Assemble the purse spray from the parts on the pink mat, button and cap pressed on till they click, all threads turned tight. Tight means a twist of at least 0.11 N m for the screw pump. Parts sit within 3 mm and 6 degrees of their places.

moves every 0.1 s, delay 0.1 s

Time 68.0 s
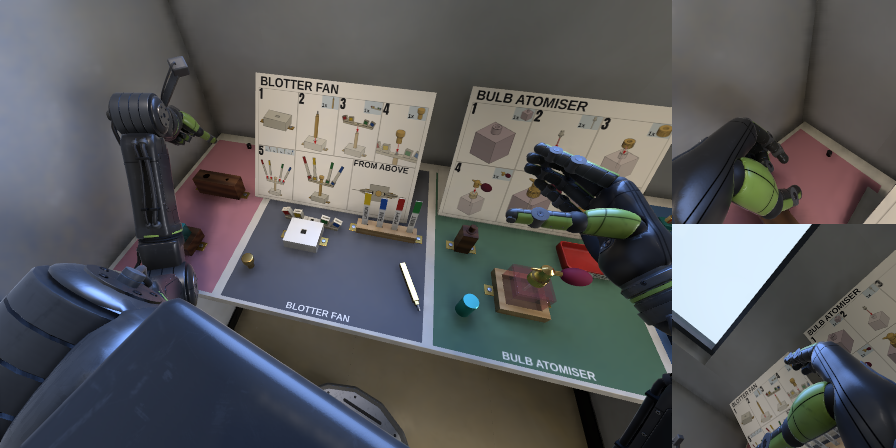C552 R559557311418505557556492582096t515488623i521606624m504606625r487607622l472604602e582622222 L422597397539580546576500436017t515476625i515431625m506456574r490460566l479461560e427612303

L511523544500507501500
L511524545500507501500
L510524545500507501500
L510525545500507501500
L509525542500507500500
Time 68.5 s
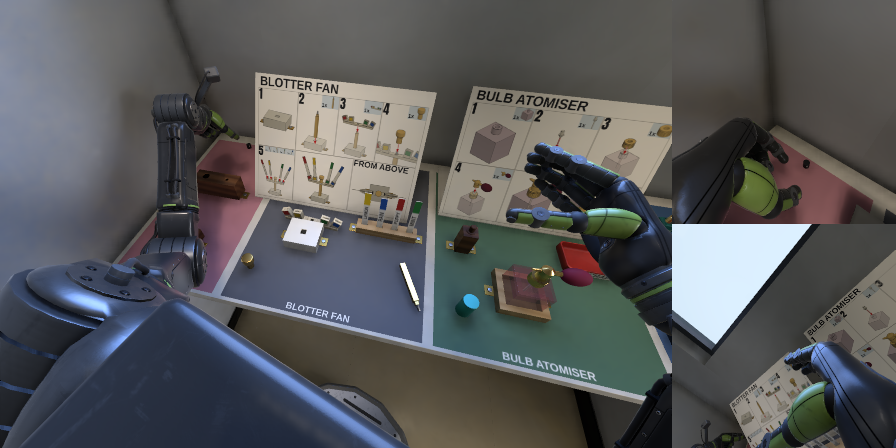C552 R559557311418505557556492582096t515488623i521606624m504606625r487607622l472604602e582622222 L428611420544581539567500426017t515476625i515431625m506456574r490460566l479461560e431606313

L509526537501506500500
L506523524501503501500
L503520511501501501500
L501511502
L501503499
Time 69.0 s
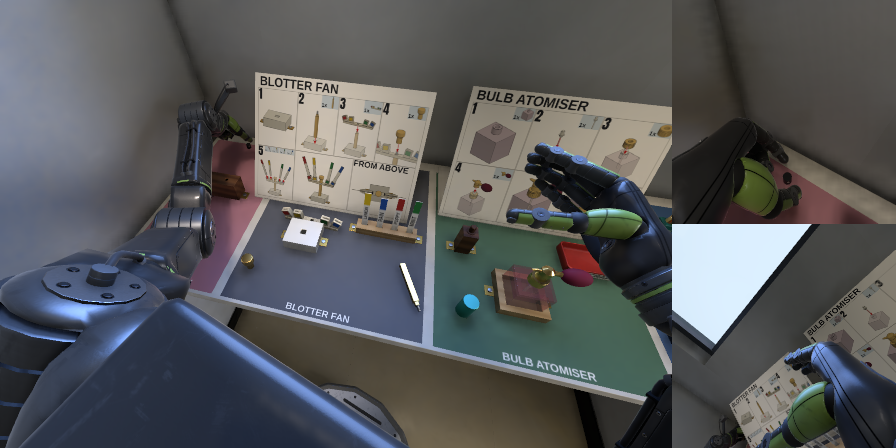C552 R559557311418505557556493582096t515488623i521606624m504606625r487607622l472604602e582622222 L431624434546581536562500421017t515476625i515431625m506456574r490460566l479461560e435598322

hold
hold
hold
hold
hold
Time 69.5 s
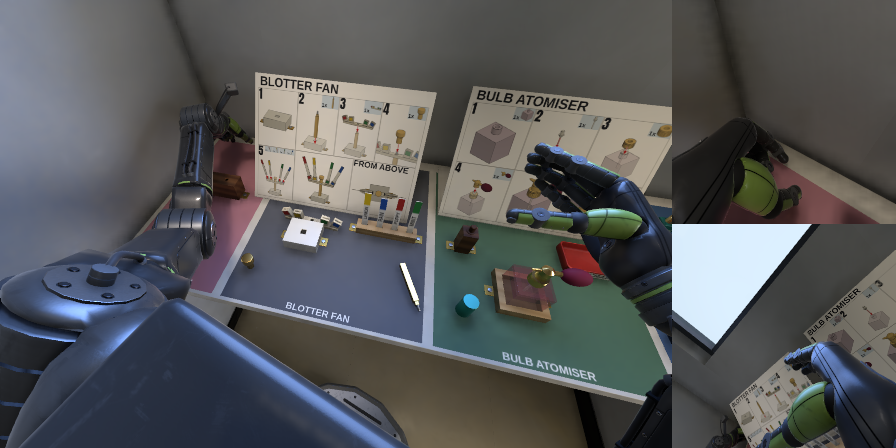C552 R559557311418505557556492582096t515488623i521606624m504606625r487607622l472604602e582622222 L431625434546581536562500421017t515476625i515431625m506456574r490460566l479461560e435598322

hold
L501496493500504500500
L502494487500508500500
L502492480500513500500
L503491476499516499500
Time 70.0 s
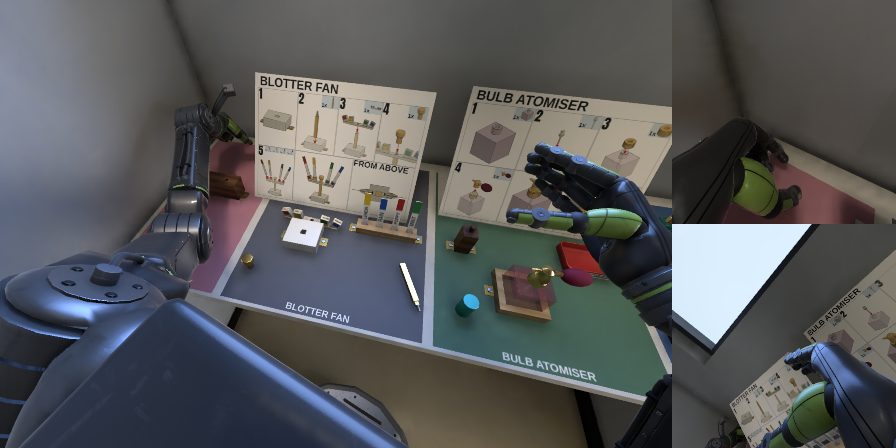C552 R559557311418505557556492582096t515488623i521606624m504606625r487607622l472604602e582622222 L432624431549581533556500417017t515476625i515431625m506456574r490460566l479461560e433599320

L504490474499517500500
L504490475500516500500
L503491480500513499500
L502493486500510499500
L501496492500506500500
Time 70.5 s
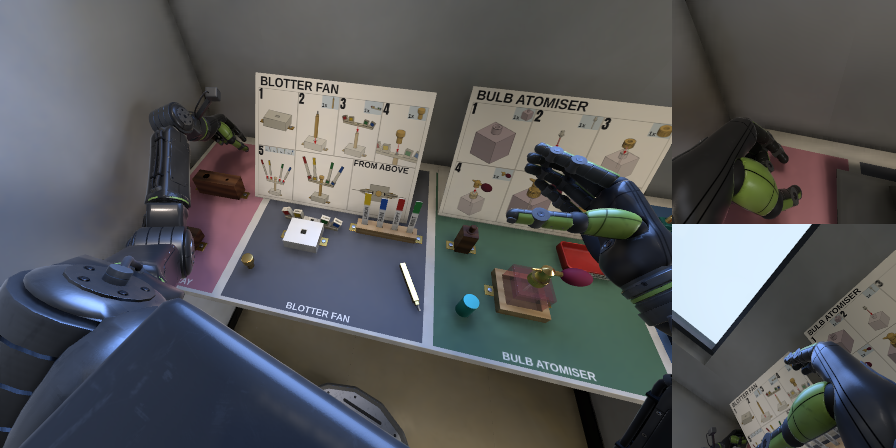C552 R559557311418505557556492582096t515488623i521606624m504606625r487607622l472604602e582622222 L433619419556581519532500405017t515476625i515431625m506456574r490460566l479461560e426602315

L501498496
hold
hold
L497497499500493500500
L493495500500484499500
L489494500501477499500
